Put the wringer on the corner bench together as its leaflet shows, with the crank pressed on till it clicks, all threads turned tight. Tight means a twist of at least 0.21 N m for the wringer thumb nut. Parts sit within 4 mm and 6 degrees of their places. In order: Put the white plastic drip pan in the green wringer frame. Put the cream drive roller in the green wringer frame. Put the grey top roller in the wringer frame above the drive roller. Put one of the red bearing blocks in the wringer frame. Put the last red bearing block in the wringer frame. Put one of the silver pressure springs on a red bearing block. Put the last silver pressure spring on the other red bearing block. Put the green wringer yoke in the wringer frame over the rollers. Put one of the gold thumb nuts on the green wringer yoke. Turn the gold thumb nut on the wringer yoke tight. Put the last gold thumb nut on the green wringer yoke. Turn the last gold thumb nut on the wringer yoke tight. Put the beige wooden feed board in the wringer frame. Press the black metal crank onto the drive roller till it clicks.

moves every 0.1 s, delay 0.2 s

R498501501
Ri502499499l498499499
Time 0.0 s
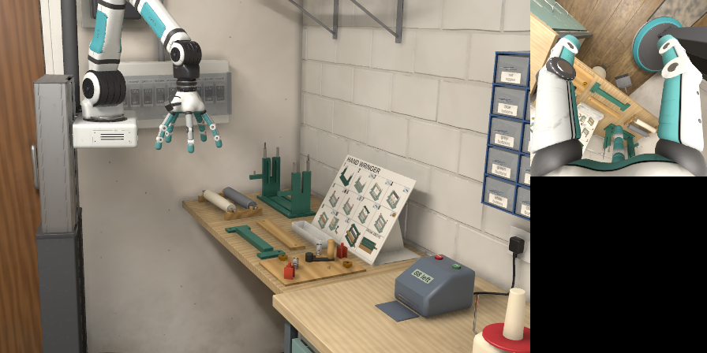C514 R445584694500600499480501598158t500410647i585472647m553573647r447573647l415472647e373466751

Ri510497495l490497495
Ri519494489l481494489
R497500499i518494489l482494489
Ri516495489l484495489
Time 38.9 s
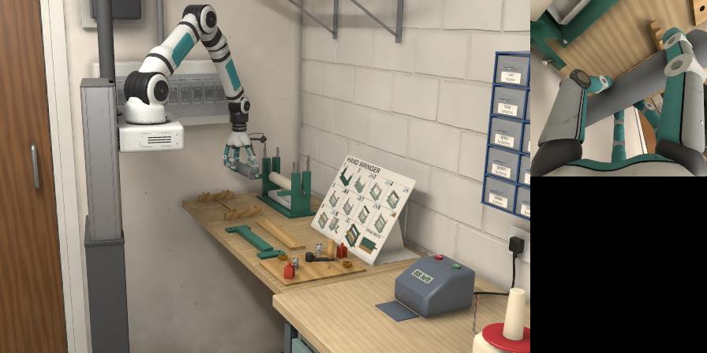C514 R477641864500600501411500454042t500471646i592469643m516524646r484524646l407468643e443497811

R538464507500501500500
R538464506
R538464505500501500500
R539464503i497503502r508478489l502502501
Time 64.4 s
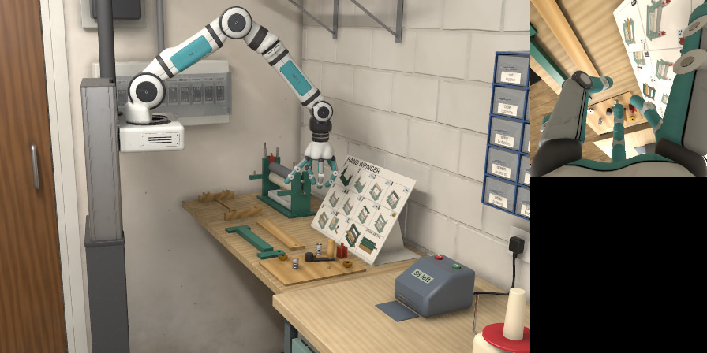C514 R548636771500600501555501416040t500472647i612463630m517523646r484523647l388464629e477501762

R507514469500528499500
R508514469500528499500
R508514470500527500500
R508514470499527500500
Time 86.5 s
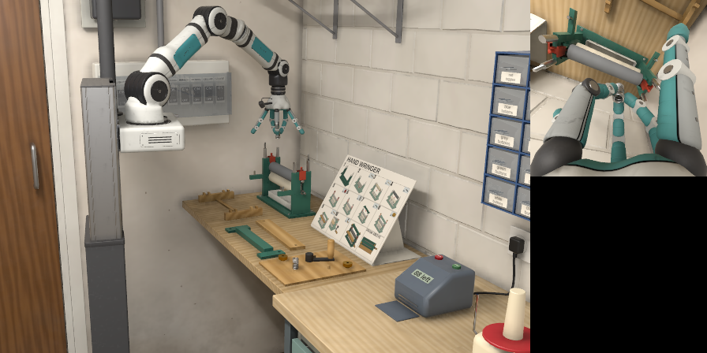C514 R513607876500600499507501600014t500485646i597468642m509512646r491512646l400468640e452499806

R492495532501481500500t500509495m494493495r506492495
R492500532501482500500
R492507531500483500500
R493521525500486499500
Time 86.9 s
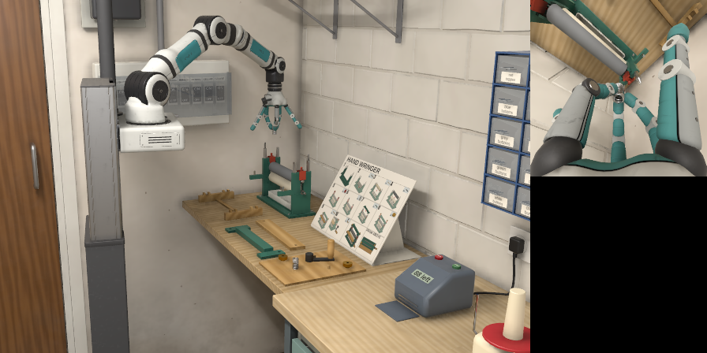C514 R510606891500600500478500598014t500485646i597468642m509512646r491512647l400468640e452507814

R495533518501489499500
R497535508501494500500
R498530501
R499523499t500507496m495495496r506493495
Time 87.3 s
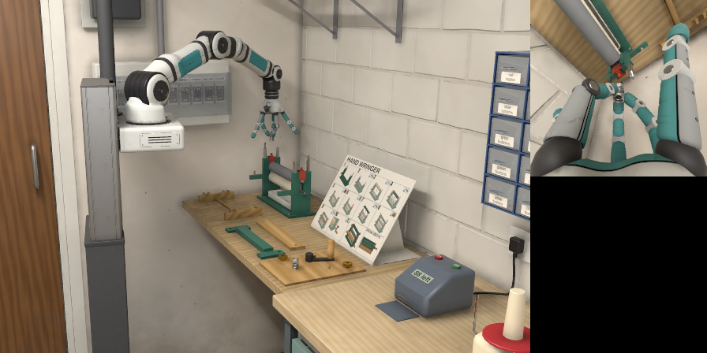C514 R508617902501600499460501591014t500485646i597468642m509512646r491512647l400468640e452520821

R499516499t500506497m496496497r505495496
R499508499
hold
R499498498
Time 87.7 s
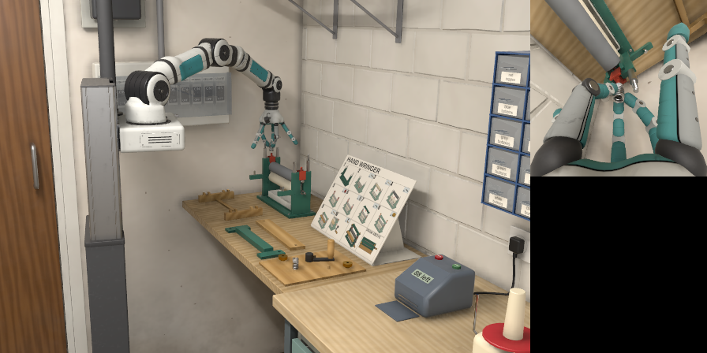C514 R508627902500600499459501591014t500485646i597468642m509512646r491512646l400468640e453527823

hold
hold
hold
R499498497
hold
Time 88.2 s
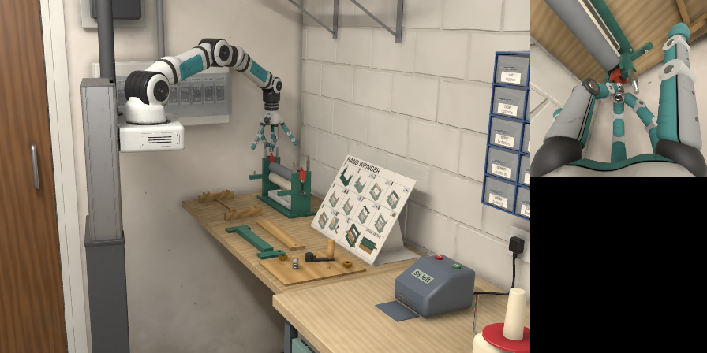C514 R508627902500600500459500591014t500485646i597468642m509512646r491512646l400468640e453527823

R499498497
hold
hold
hold
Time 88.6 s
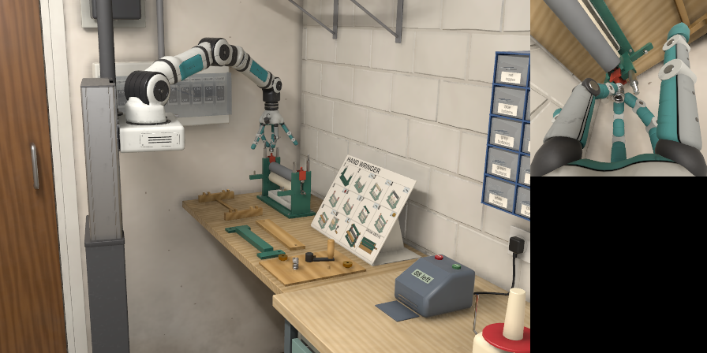C514 R508627902500600500459500591014t500485646i597468642m509512646r491512646l400468640e453526823

R499499498502499499500
R499500498503499499500
R499500498503500499500
R499502499
R499504499
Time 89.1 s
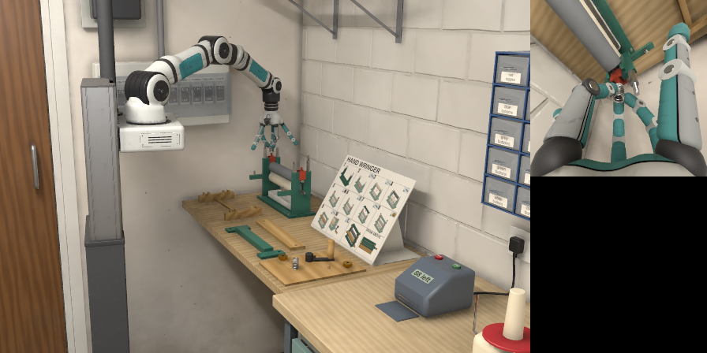C514 R508627902501600502459499591014t500485646i598468642m509512646r491512646l400468640e453524823

R499506499
R499506499
R499505498
R499504498
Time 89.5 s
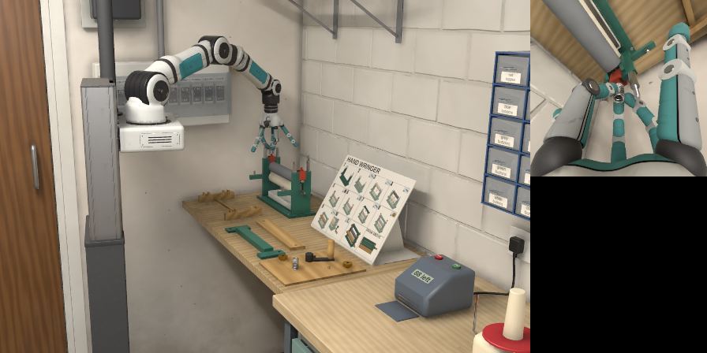C514 R508630902502600503459498591014t500485646i598468642m509512646r491512646l400468640e453525823

R499503498
R499501498
R499500498r504494497
hold
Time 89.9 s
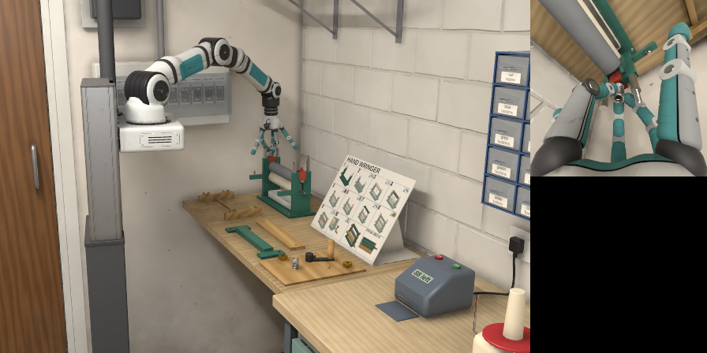C514 R508632902502600503459498591014t500485646i598468642m509512646r491512646l400468640e454526823

Rt500507496m495495497r504493496
Rt500506497i501500499m496496498r504495497
Rt500502499i501500500m499499499r501498499
Rt500499500m501500500r500501500
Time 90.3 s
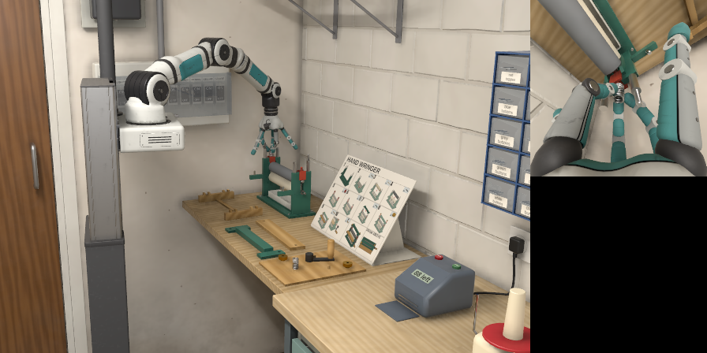C514 R508632902502600503459498591014t500485646i598468641m509512646r491512646l400468640e454526823

Ri501499499m500501500
Rt500499500m500501500r500501500
Rt500499500i499500501m501501500r499501500
Rt500496500m502502500r498503500
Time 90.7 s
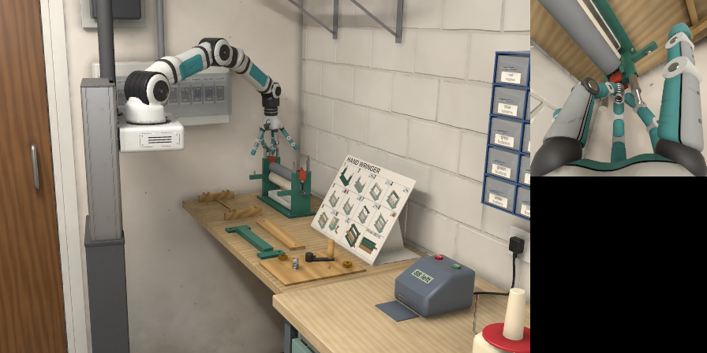C514 R508632902502600503459498591017t500484646i597468641m510513647r490514647l400468640e454526823

Rt500494500i505499496m504505499r496505499l496499497
Ri509498494m503504500r497504500l494498495
Ri511497491l491497492
R499497499i510497492m501502501
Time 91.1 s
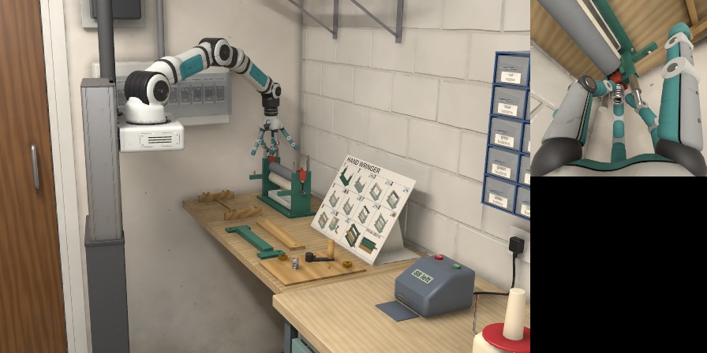C514 R508632902502600503459498591025t500479646i599468641m512516646r488517646l399467639e454526823

R499488498i508497493l493497494
R499477497t500499501r499501500l495498496
R500466493i503499497m501501500
R500460486l499500499
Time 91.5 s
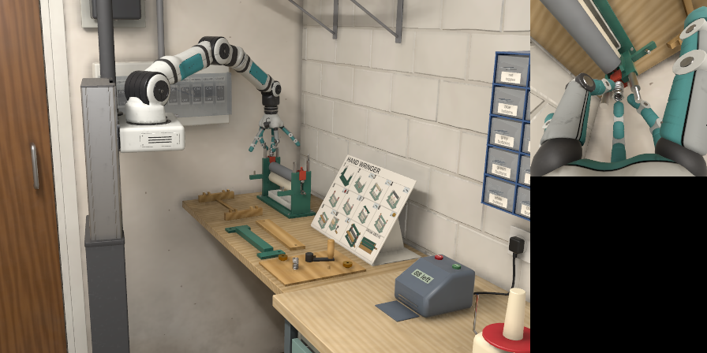C514 R508629902502600503459498591029t500477646i610464631m513518647r487518647l389464631e453525823

R501466470500501500500
R503476456500502500500
R504489449499502501500l498499498
R503500447499502501500l497499497
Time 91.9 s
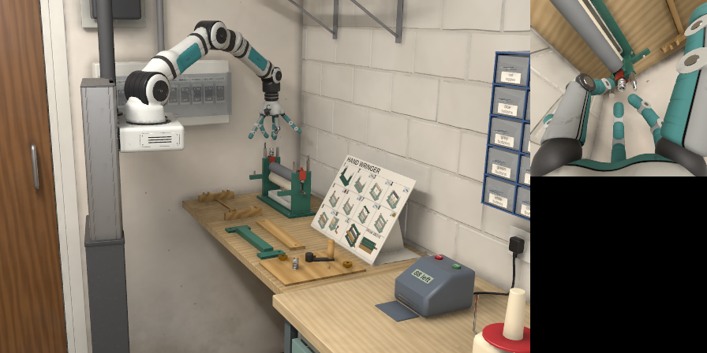C514 R508615892502600504460497592032t500476647i612464629m514519647r486519647l389464631e452511817

R503506446
R503506446499502500500l499500499
R503506445499502500500l499500499
R503506445499502500500
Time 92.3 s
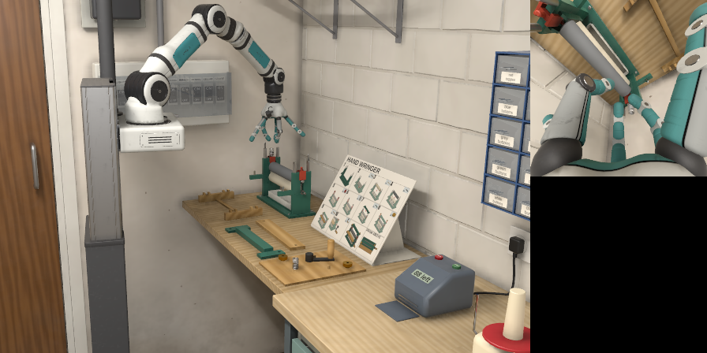C514 R510615869501600503462498593032t500476647i612464629m514519647r486519647l388463630e452497805

R503506446l498499498
R504506446499502500500
R504507446
R503507446500502500500l499500499
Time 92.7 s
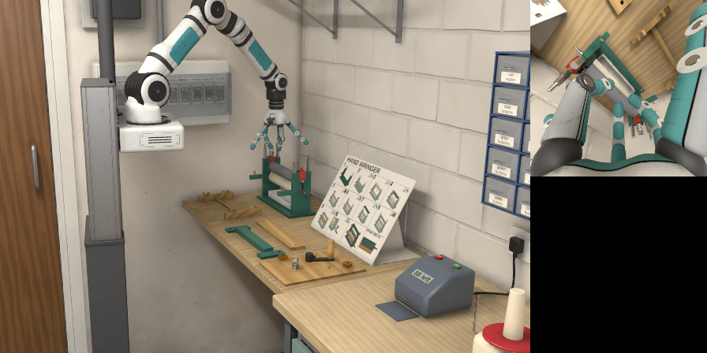C514 R512618845502600503465498594032t500476647i612464629m514519647r486519647l388464630e452490794

R503508446500502500500
R503509446499502500500
R503510447499502500500
R503511447499502500500
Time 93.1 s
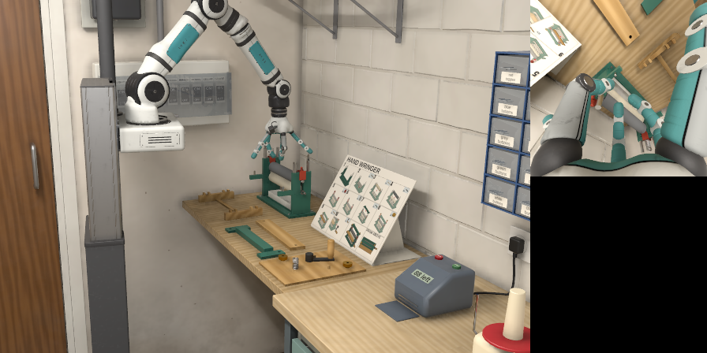C514 R514622821501600503468498595032t500476647i612464629m514519647r486519647l388464630e454485784

R504512447499502500500l498499498
R504512447499502500500
R503513447499502500500
R503513448499502500500
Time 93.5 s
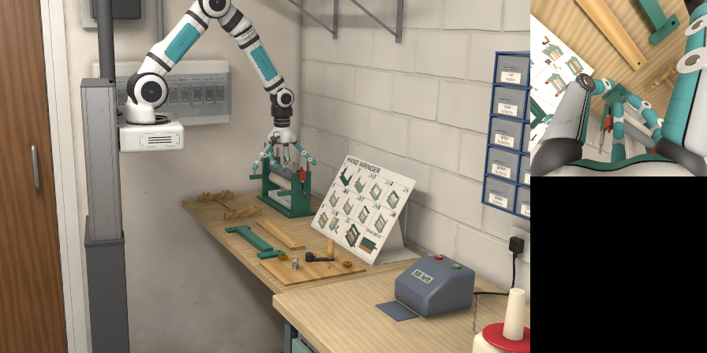C514 R517628798501600502471498596032t500476647i612464629m514519647r486519647l388464630e457484775

R503514448499502500500
R503515448499502500500
R503516448500502500500
R503516448500502500500
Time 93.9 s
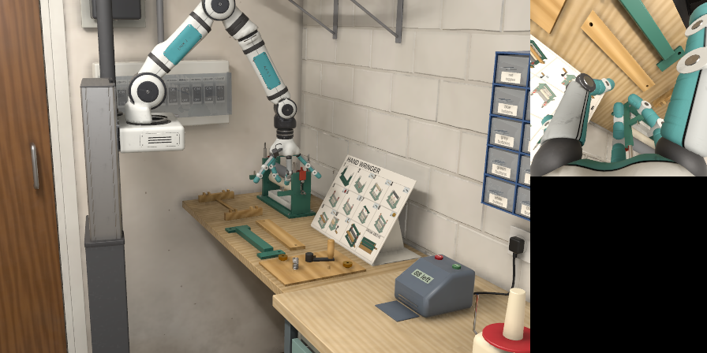C514 R519634775501600501474499596032t500476647i612464629m514519647r486519647l387463629e462486765

R503516448499502500500
R503517449
R503518450499502500500
R503518450
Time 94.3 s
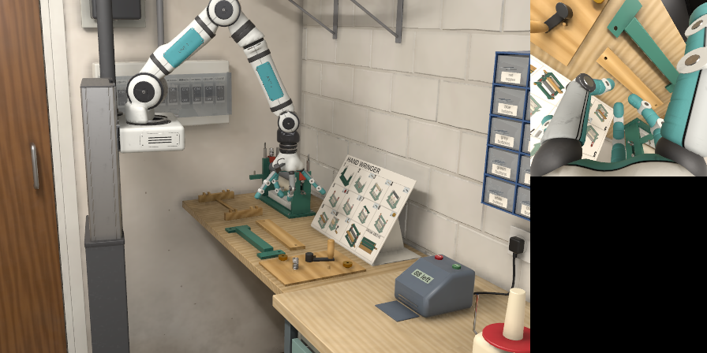C514 R520642752500600501476499597032t500476647i612464629m514519647r486519647l387463629e468490754

R504518449499502499500
R503518449499502500500
R502518450499502500500
R503518451499502500500
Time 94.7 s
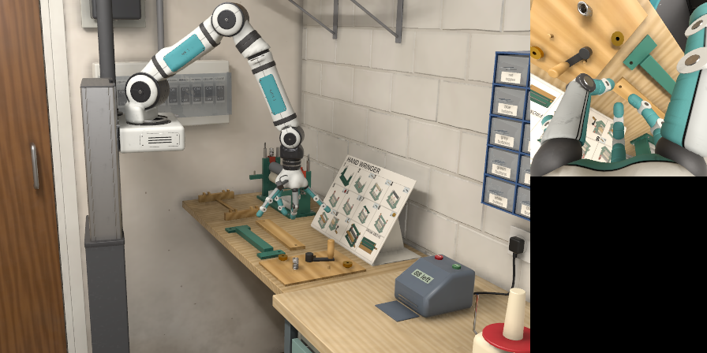C514 R522651729500600501479499598032t500476647i612464629m514519647r486519647l387463629e473498741

R503518454499502500500
R502518458
R501518467499501499500
R501518476
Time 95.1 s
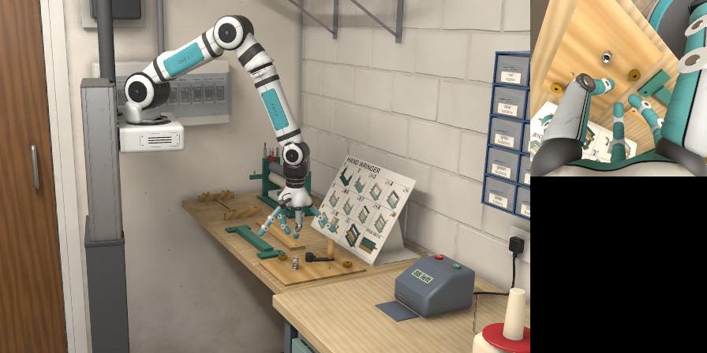C514 R524659708500600501482499598032t500476647i612464629m514519647r486519647l387463629e476507727

R500516485499501500500
R500513493
R499507498
hold
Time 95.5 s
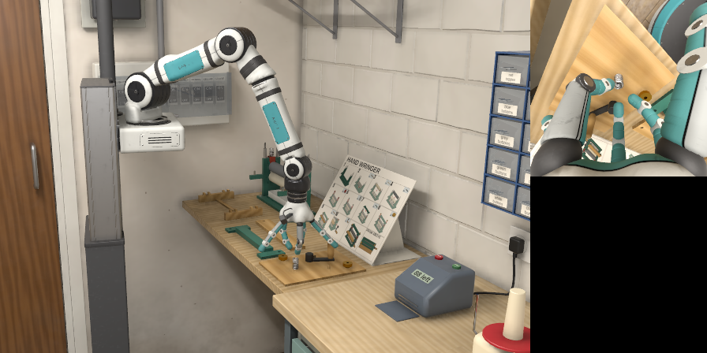C514 R525667698500600500483500599032t500476647i612464629m514519647r486519647l387463629e478516720

hold
R499499501
hold
hold
R499499501
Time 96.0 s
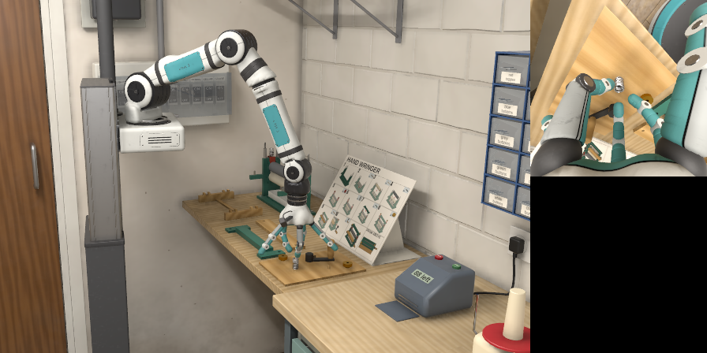C514 R525669698500600500483500599032t500476647i612464629m514519647r486519647l387463629e479517719

R499500503
hold
hold
hold
R499508500
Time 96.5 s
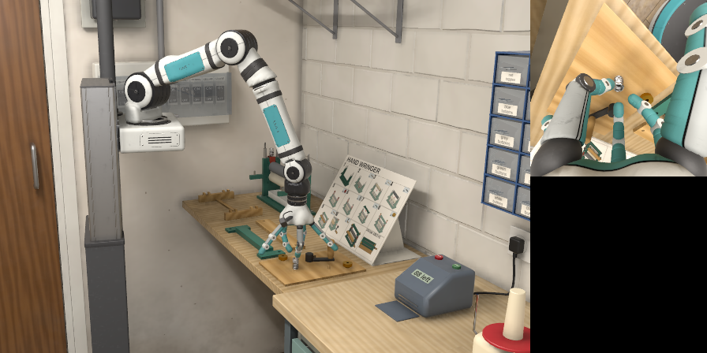C514 R525669699500600500483500599032t500476647i612464629m514519647r486519647l387463629e479517720

R499516500
R499517500
R499512500
R498506500
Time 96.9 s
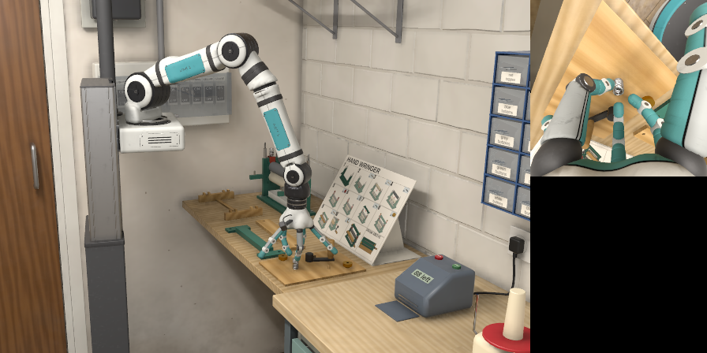C514 R525673699500600500483500599032t500476647i612464629m514519647r486519647l387463629e480521719

hold
hold
Rt500503500m499499500r501498500
Rt500506500m497496500r503496500
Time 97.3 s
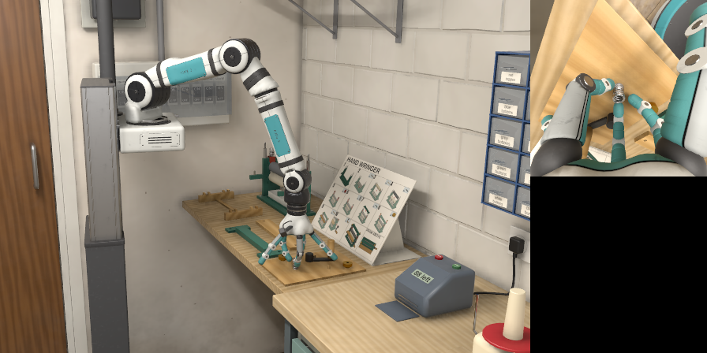C514 R525676699500600500483500599032t500476647i612464629m514519647r486519647l387463629e481524719

Rr503496500
Rt500506500m497496500r503496500
Rt500506500m497496500r503496500
Rt500506500m497496500r503496500
Rt500502500m496496500
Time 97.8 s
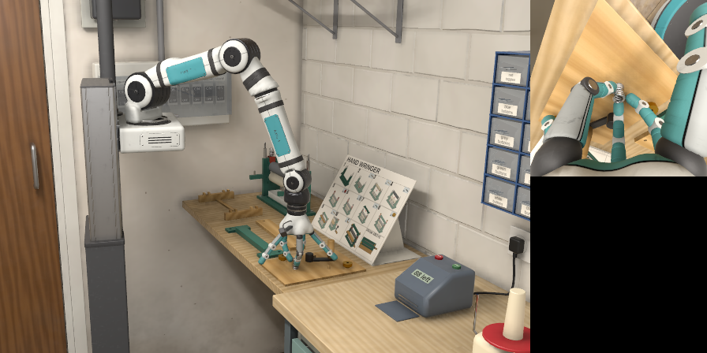C514 R525676699500600500483500599022t500482647i612464629m512516647r489516647l387463629e481523719

Rt500504497m498498498r502497498
Rt500508495i497501503m496495496r504494496l502501502
Rt500512493i495502505m495492494r506492494l506502505
R499498500t500512493i494502505m494492494r507491494l507503506
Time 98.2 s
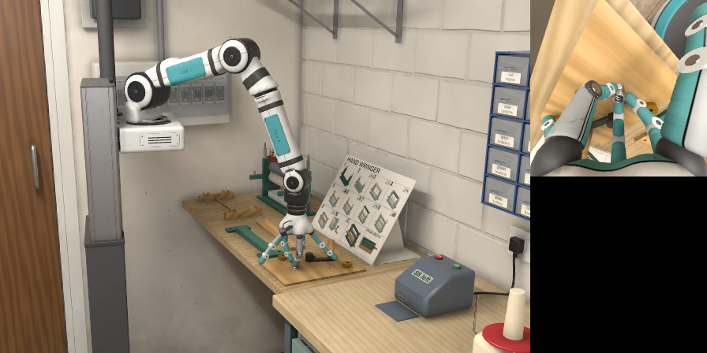C514 R525676699500600500483500599017t500485648i612464629m510514648r490514648l387463629e481523719

R499493500i494502505r506491494l506502505
R499487500i494502505l506502505
R499485501t500511494i494502505l506502505
R499486501i494502504m493493496l506502504
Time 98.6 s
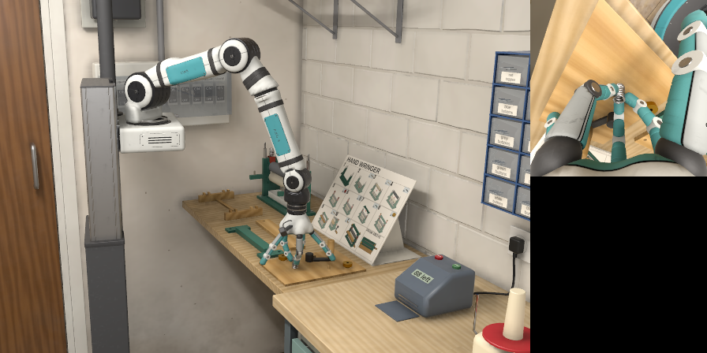C514 R525675698500600500483500599015t500486646i606466635m510513646r491514647l393466635e481523719

R499491501i494502504l506502504
Ri495501503l505501503
R499499500i494502503m493493495l506502503
hold
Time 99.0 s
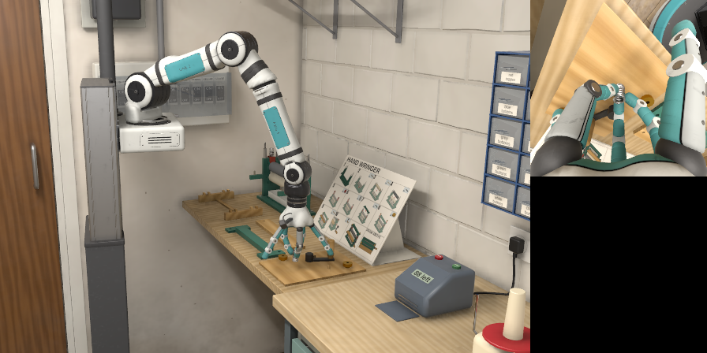C514 R525670699500600500483500599015t500487646i599468640m510513647r491514647l401468640e480518720

R499497501i496501502l504501502
R499489505i495502502l505502502
R500481510
R502476522500499500500
